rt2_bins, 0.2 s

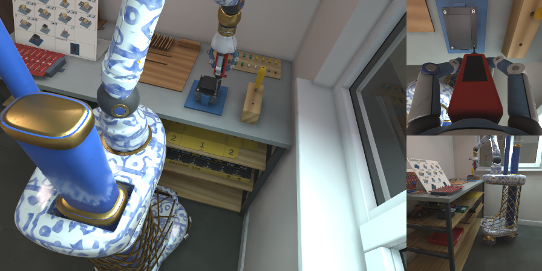R 396 -236 1069, 2 -1 -100, -52 -86 -1, 37, tips 0 -29 146, 26 15 145, -18 11 144. Base. Camera -388 -290 1628, 63 6 -78, 22 -97 10

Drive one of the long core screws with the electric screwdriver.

0 128 128 128 128 128 128 215 128 128 128 128 128 128 127 128 129 128 128 128
